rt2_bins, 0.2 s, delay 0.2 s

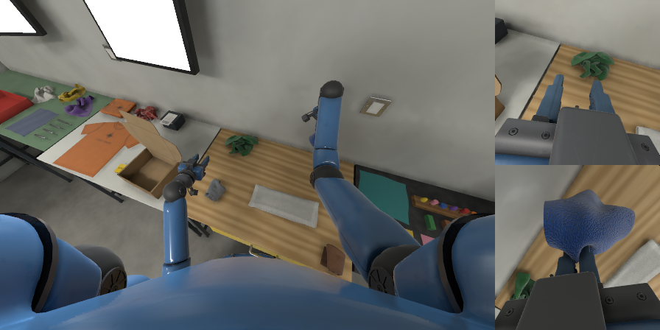R 684 -347 1099, 14 -20 -97, -89 -46 -3, 10. L 544 206 1058, 91 -19 -37, -21 -98 -1, 40. Base. Head 0 56. Camera 102 0 1662, 56 0 -83, 0 -100 0

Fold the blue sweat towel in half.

0 127 139 146 117 120 152 237 127 124 129 127 124 130 147 128 128 128 128 128
